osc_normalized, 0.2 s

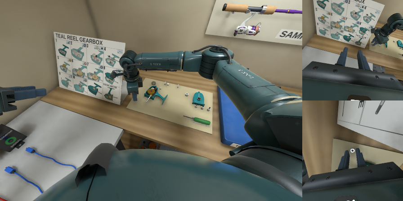R 520 -91 35, 1 -1 -100, 97 -24 1, 21. L 448 208 242, 67 -48 -57, -58 -81 0, 30. Base. Head -20 49. Camera 103 -27 475, 62 -23 -75, -35 -94 0

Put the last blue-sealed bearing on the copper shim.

[0.001, 0.000, -0.026, 0.000, 0.000, 0.000, 0.63, 0.000, 0.000, 0.000, 0.000, 0.000, 0.000, 0.45, 0.000, 0.000, 0.000, 0.000, 0.000]
